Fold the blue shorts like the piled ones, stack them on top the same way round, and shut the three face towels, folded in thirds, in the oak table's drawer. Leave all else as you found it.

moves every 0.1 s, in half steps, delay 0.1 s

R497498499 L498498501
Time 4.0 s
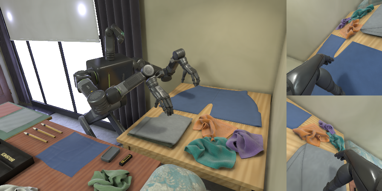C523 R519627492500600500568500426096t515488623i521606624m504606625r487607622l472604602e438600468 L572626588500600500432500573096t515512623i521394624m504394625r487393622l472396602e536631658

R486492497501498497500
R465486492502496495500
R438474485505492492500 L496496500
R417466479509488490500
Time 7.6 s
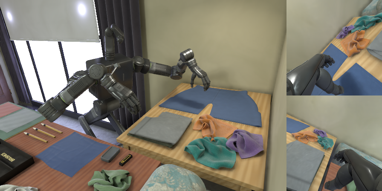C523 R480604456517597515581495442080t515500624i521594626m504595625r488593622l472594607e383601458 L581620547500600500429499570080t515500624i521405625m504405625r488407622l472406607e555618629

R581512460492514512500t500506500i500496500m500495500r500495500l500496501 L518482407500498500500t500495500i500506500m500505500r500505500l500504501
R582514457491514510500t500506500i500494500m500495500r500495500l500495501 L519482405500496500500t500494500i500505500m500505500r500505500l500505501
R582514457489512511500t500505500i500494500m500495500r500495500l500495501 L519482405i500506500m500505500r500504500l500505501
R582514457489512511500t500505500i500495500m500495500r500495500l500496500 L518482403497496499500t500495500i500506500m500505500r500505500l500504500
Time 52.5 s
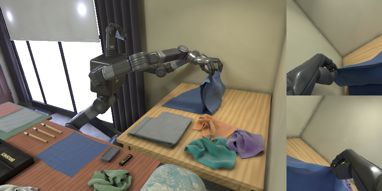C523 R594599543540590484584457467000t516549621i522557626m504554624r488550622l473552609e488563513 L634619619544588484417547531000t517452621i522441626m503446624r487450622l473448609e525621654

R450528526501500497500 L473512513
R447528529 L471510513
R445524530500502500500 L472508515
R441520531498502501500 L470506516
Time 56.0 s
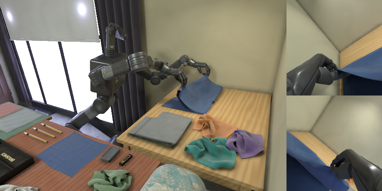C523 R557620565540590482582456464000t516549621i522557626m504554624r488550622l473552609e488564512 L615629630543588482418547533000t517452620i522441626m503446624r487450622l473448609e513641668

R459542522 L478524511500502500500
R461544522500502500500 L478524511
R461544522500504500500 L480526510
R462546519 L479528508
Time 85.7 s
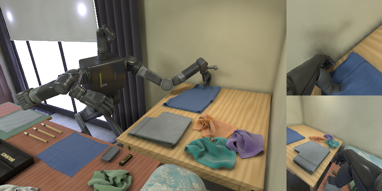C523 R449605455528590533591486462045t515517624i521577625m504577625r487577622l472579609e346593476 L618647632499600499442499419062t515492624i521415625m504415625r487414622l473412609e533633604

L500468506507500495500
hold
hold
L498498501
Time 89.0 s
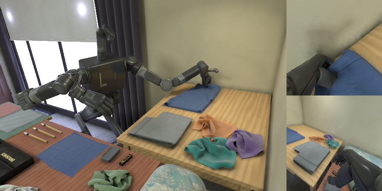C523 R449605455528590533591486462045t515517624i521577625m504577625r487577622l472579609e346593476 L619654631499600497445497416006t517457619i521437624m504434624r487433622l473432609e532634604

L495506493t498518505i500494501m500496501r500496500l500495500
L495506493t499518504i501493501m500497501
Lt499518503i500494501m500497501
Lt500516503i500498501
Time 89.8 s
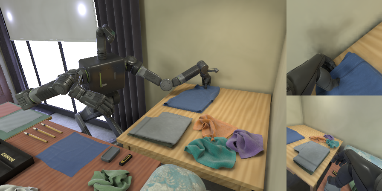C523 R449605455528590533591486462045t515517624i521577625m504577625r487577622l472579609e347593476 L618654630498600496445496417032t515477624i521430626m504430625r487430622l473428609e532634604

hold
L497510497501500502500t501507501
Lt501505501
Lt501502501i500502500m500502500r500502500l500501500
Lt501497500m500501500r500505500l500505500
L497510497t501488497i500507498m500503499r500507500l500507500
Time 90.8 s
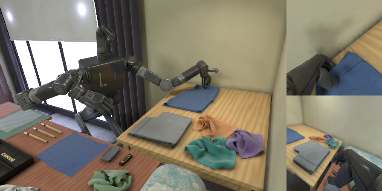C523 R449605455528590533591486462045t515517624i521577625m504577625r487577622l472579609e346593476 L617654629498600495445495417021t514470623i521436625m504434625r487436622l473434609e532634603

L497508497
L497508497t501498501i500505500m500505500r500503500l500503500
L497508497501500502500i500504500m500505500r500503500l500503500
L496508495t500498501i500505500m500505500r500504500l500504500
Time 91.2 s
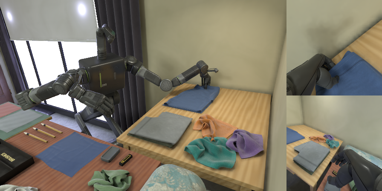C523 R449605455528590533591486462045t515517624i521577625m504577625r487577622l472579609e346593476 L617654628497600495445494417014t515468624i521439625m504438626r487439622l473438609e532634602

L496508495t500497501m500506500
L496508495t500497500i500505500m500506499r500504500l500504500
L494510496499500503500t501496500i500506500m500507499r500506500l500505500
L494510496t501495500i500507500m500508499r500506500l500505500
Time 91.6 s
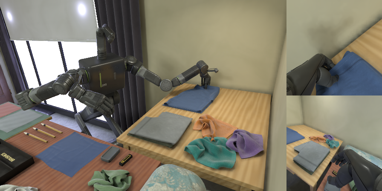C523 R449605455528590533591486462045t515517624i521577625m504577625r487577622l472579609e347593476 L617654628497600495445494417008t514465624i521443626m504441627r487444622l473443609e532634602

Lt501500500i500508499m500508499r500506499l500506500
Lt501495499m500505498r500506499l500506500
Lt502477491i499516494m501509495r500505500l500505500
Lt505461481i498523489m501513493
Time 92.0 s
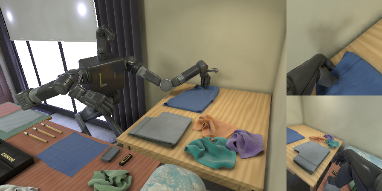C523 R449605455528590533591486462045t515517624i521577625m504577625r487577622l472579609e347593476 L616654627497600494445493416005t515466625i522447627m504445626r487451622l472450610e532634602

Lt506455474i497527486m501514492
hold
hold
L499504498500502500500m500514493
L497498499502502499500
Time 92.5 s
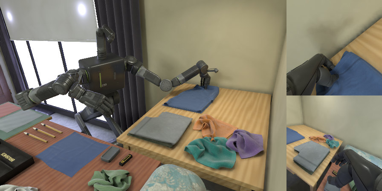C523 R449605455528590533591486462045t515517624i521577625m504577625r487577622l472579609e346593476 L616654627496600494445493417002t515464624i521447626m504446626r487452622l472451609e532634602

L497490497506500498500t507456475
L494482496505500496500m502514493
L494474496505500496500i497528486
L494472496503502497500
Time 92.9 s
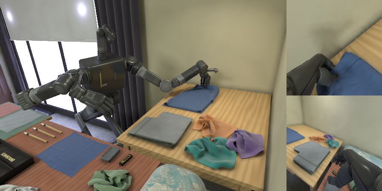C523 R450605455527590533591486462045t515517624i521577625m504577625r487577622l472579609e346593476 L616652626498600497445496417000t515462624i521446627m501448625r487453622l472451609e531635601

L496470495504502499500
L496472495504502499500t506458475i496530485
L497476497
L497482499m504512494
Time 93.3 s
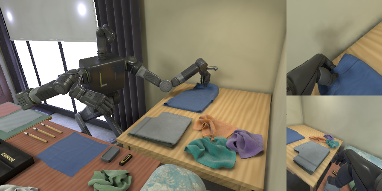C523 R449605455528590533591486462045t515517624i521577625m504577625r487577622l472579609e346593476 L615646625500600500444500417000t516461624i522445627m501448625r487453622l472451609e531634600

hold
L498494501m502513493
hold
hold
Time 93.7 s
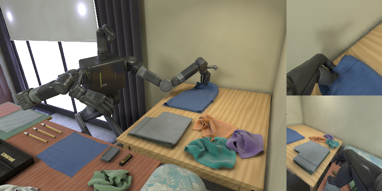C523 R449605455528590533591486462045t515517624i521577625m504577625r487577622l472579609e346593476 L615645625500600500444500417000t517460624i523444627m505447626r487453622l472451609e532633600

hold
L497490499501502497500
L494482496
L492472490503502497500
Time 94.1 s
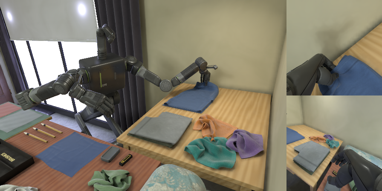C523 R449605455528590533591486462045t515517624i521577625m504577625r487577622l472579609e346593476 L615644625500600500443500418000t516460624i522444627m503448626r487453622l472451609e531633599

L489466489504502499500
L489462487506502498500
L489460489506502498500
L490462487503504497500
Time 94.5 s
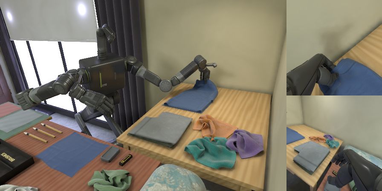C523 R449605455528590533591486462045t515517624i521577625m504577625r487577622l472579609e346593476 L613638623502600503442504418000t516460624i522444627m503448626r487453622l472451610e531633598

L491464488503504497500
L492468490
L493474492
L494484496502500499500
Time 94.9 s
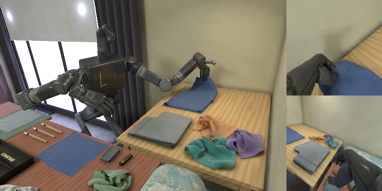C523 R449605455528590533591486462045t515517624i521577625m504577625r487577622l472579609e346593476 L612632620504600505441506420000t516460624i522444627m503448626r487453622l472451610e532631596

L497492499
hold
hold
hold
L500506506498500501500
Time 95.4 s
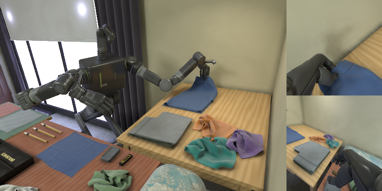C523 R449605455528590533591486462045t515517624i521577625m504577625r487577622l472579609e346593476 L612631620504600506441507420000t516460624i522444627m503448626r487453622l472451610e531631596

L504516511
L507528517496498501500
L509534518494498502500
L509538518495498504500
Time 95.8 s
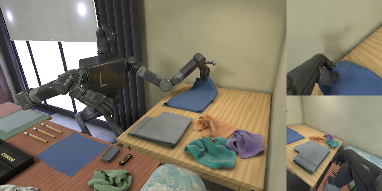C523 R449605455528590533591486462045t515517624i521577625m504577625r487577622l472579609e346593476 L613635622503600504441505419000t516460624i522444627m503448626r487453622l472451609e531632597

L509540518495498504500
L507542519495496504500
L507540517494496502500
L508540514494496502500
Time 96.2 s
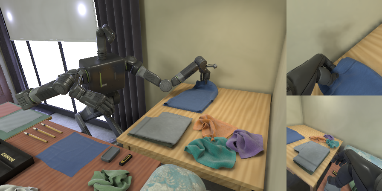C523 R449605455528590533591486462045t515517624i521577625m504577625r487577622l472579609e346593476 L615643625500600501443501418000t516460624i522444627m503448626r487453622l472451609e531633599

L507540512494498502500
L506536510495498504500
L503528507
L501514504498498501500
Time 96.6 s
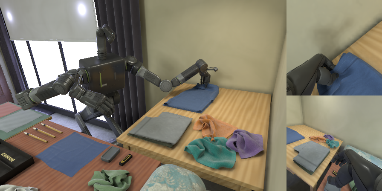C523 R449605455528590533591486462045t515517624i521577625m504577625r487577622l472579609e346593476 L616651627498600498444497417000t516460624i522444627m503448626r487453622l472451609e531634601

hold
hold
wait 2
L501498504t504464480i496527488m501510494r500497500l499498500
L502496506t501486493i498508496m501496498r499488501l497489502
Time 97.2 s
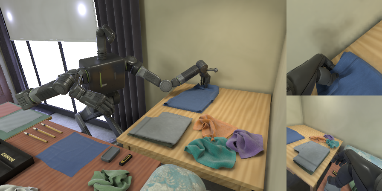C523 R449605455528590533591486462045t515517624i521577625m504577625r487577622l472579609e346593476 L616652627498600497445497417000t516460624i522444627m503448626r487453622l472451609e531634601

L503496507t499514500i499486498m501480500r499473501l498476501
L502496506t499525501i499478498m501477500r499473500l500475500
L503496507t500529502i499477498m501479500r501483499
L501494508t500521500i499487499m500490499r501492499l501491499
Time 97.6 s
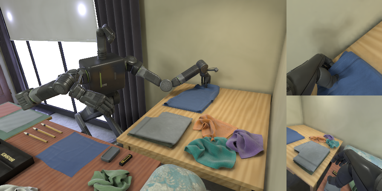C523 R449605455528590533591486462045t515517624i521577625m504577625r487577622l472579609e346593476 L617652628498600497445497417033t515476624i521428626m504427626r486426623l471426611e532634602

L501494508t500513499i500497500m500497500r501497499l502495499
L500496506
L502496506t500499500l501498499
L502496506t500494501i500501500
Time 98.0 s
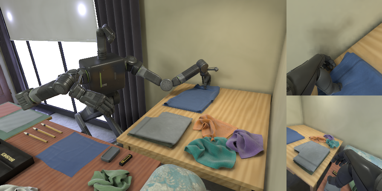C523 R449605455528590533591486462045t515517624i521577625m504577625r487577622l472579609e346593476 L618651630498600497445497417056t515492624i521421625m504421625r487421622l473420609e533633603

L502496506t500493501
L502496506
L503496507t500497500
L501496508t500499500
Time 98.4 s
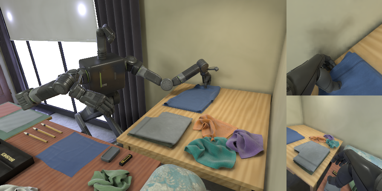C523 R449605455528590533591486462045t515517624i521577625m504577625r487577622l472579609e346593476 L618651630498600497445497417049t515485625i521422625m504421625r487421621l473419609e533633603

L500496506
hold
hold
hold
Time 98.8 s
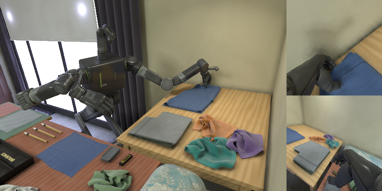C523 R449605455528590533591486462045t515517624i521577625m504577625r487577622l472579609e346593476 L619650631498600497445497417048t515484625i521422625m504421625r487421621l473419609e533632604

L498480501502502499500
L496464501504506499500
L493448503505514496500
L487448501506520493500t500499500r500502500l500502500
L480450493506528493500i500501500m500501500r500501500l500501500
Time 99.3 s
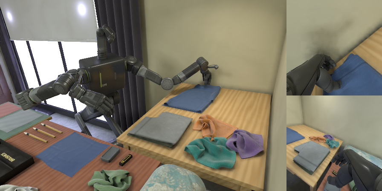C523 R449605455528590533591486462045t515517624i521577625m504577625r487577622l472579609e346593476 L618644632500600500440500420048t515484625i521422625m504421625r487421621l473419609e534632604

L471458486506534493500i500500501
L462462478505538496500i500501500m500501500
L456468474505536496500l500501500
L453470473505536496500m500501500
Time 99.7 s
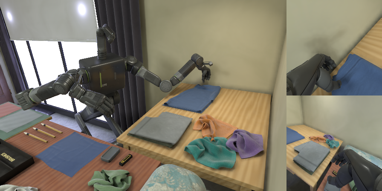C523 R449605455528590533591486462045t515517624i521577625m504577625r487577622l472579609e346593476 L614637629504600503426505433047t515484625i521422626m504422625r487422622l473420609e531636602

L452474471504536494500t500499500r500501500
L452474469502536495500t500495500i500503500m500501500
L449476468502536495500t500498500i500502500m500502500r500502500l500501500
L446476465501536497500t500495500i500503500
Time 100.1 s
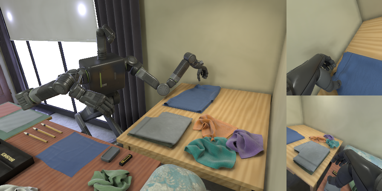C523 R449605455528590533591486462045t515517624i521577625m504577625r487577622l472579609e346593476 L604631623509600504411510455042t515481625i521424625m504423625r487423622l473421609e525642600

L442480462501536497500t499500500i500499500m500501500l500502500
L441480459501536497500t500501500i500501500r500501500
L438482457501536497500m500501500
L445486463501532497500t500501500i500501500
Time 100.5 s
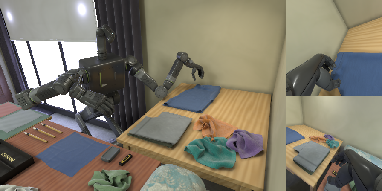C523 R449605455528590533591486462045t515517624i521577625m504577625r487577622l472579609e347593476 L593627615513599503403513478041t515480625i521425625m504425625r487424622l473423609e521646598

L455492468499524498500
L478498481500514500500
L492502490
hold
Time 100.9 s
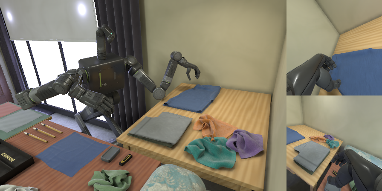C523 R449605455528590533591486462045t515517624i521577625m504577625r487577622l472579609e347593475 L585625611515599501401515492040t515481625i521426625m504426625r487425622l473423609e519647596

hold
hold
Le493486460
Le487470423
Le482452398
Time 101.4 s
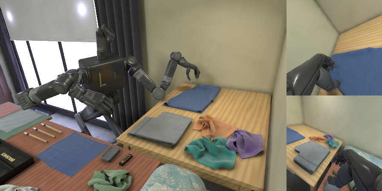C523 R449604456528590533591486462045t515517624i521577625m504577625r487577622l472579609e347593476 L585626611514599501401514492040t515481625i521426625m504426625r487425622l473423609e518647594

R505504496 L504502500 B500500501
hold
hold
hold
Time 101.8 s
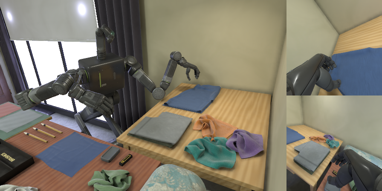C523 R449605455528590533591486462045t515517624i521577625m504577625r487577622l472579609e347593475 L585626611514599501401514492040t515481625i521426625m504426625r487425622l473423609e519647595

hold
B497499500
B486495500
B472491500
B464488500
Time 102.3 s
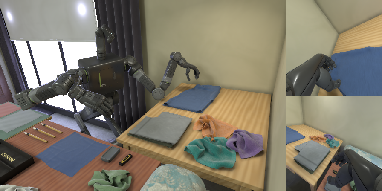C523 R446606457527590533592487462045t515517624i521577625m504577625r487577622l472579609e342593478 L582627612513599502401513492040t515481625i521426625m504426625r487425622l473423609e514647597

B467489500
B480493500
hold
hold
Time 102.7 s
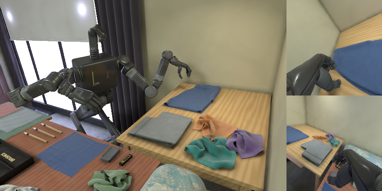C523 R434604463528590532591485462045t515517624i521577625m504577625r487577622l472579609e333593483 L571625619515599501401515492040t515481625i521426625m504426625r487425622l473423609e505647602

hold
hold
hold
hold
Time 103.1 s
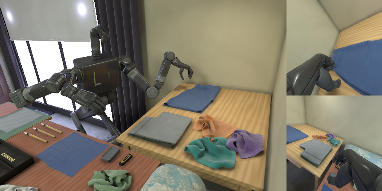C523 R437605462527590533591486462045t515517624i521577625m504577625r487577622l472579609e334593483 L573626618514599502401514492040t515481625i521426625m504426625r487425622l473423609e506647602

hold
hold
hold
hold
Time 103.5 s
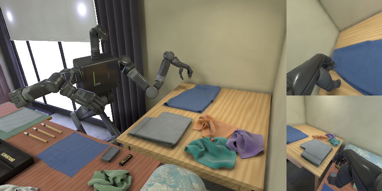C523 R437605462528590533591486462045t515517624i521577625m504577625r487577622l472579609e334593483 L573626618514599502401514492040t515481625i521426625m504426625r487425622l473423609e506647602

hold
L498498501
L499498498 B500500502
L500498494500502500500 B500500503
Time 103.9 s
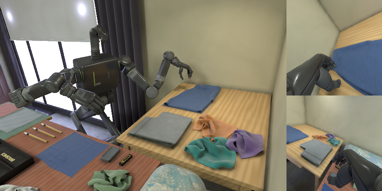C523 R437605462528590533591486462045t515517624i521577625m504577625r487577622l472579609e334593483 L573626618514599502401514492040t515481625i521426625m504426625r487425622l473423609e506647602

L500498489 B501500505
L499500486500504500500 B501500506
L500500483 B501500508
L499500481500504500500 B501500509
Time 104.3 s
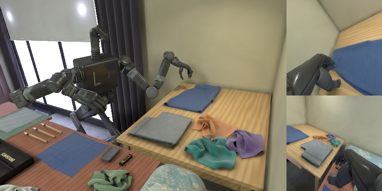C523 R439605463527590533592486464045t515517624i521577625m504577625r487577622l472579609e336593482 L573626618514599502401514493040t515481625i521426625m504426625r487425622l473423609e505647602

L498498477500504500500 B502500510
L498498473500506500500 B502501512
L499498470500506500500 B502501513
L500498468498506501500 B502500515
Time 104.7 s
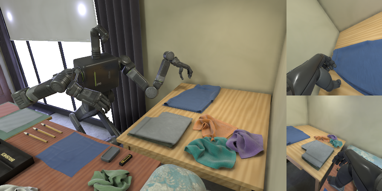C523 R445605464526590534593486467045t515517624i521577625m504577625r487577622l472579609e341593479 L573626618514599502401514493040t515481625i521426625m504426625r487425622l473423609e505647603

L499498464498506501500 B502500516
L497498460500508500500 B502500517
L497500458500508500500 B502501518
L498500456500508500500 B503501519
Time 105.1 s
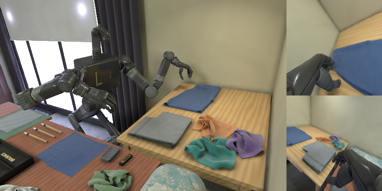C523 R452605465524590535595486471045t515517624i521577625m504577625r487577622l472579609e348593476 L573626618514599502401514492040t515481625i521426625m504426625r487425622l473423609e504646605

L499498453499508498500 B503501520
L500498451499510498500 B503500521
L497498449500510500500 B503500522
L497498448500510500500 B503500523
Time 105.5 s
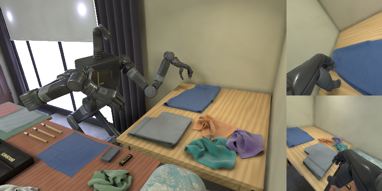C523 R460605468522590537596486476045t515517624i521577625m504577625r487577622l472579609e354593473 L573626618514599502401514492040t515481625i521426625m504426625r487425622l473423609e503646606

L496498446498510501500 B503501523
L497500443498510501500 B503501524
L498498445500510500500 B504501524
L499500442500512500500 B504500525
